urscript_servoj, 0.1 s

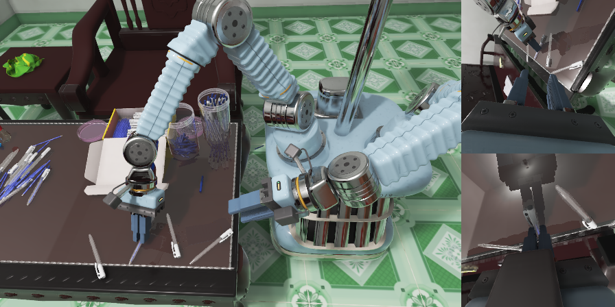R joints 32 9 -21 111 27 23 115, 411 -575 17, 49 -11 -87, 22 97 0, 8. L joints -31 47 22 89 37 23 17, 421 -333 153, -3 -86 -51, -11 51 -86, 36. Torso joints 170. Camera 744 -315 672, -68 -6 -73, -5 100 -4
servoj([0.5572, 0.1600, -0.3609, 1.9457, 0.4788, 0.4099, 1.9987]) # right
rq_move(234) # right
servoj([-0.5436, 0.8215, 0.3759, 1.5549, 0.6401, 0.4023, 0.2941]) # left
rq_move(158) # left
set_torso([0.170])

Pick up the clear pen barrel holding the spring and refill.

servoj([0.5490, 0.1542, -0.3665, 1.9427, 0.4650, 0.4182, 2.0145]) # right
rq_move(255) # right
servoj([-0.5480, 0.8262, 0.3741, 1.5498, 0.6394, 0.4011, 0.2960]) # left
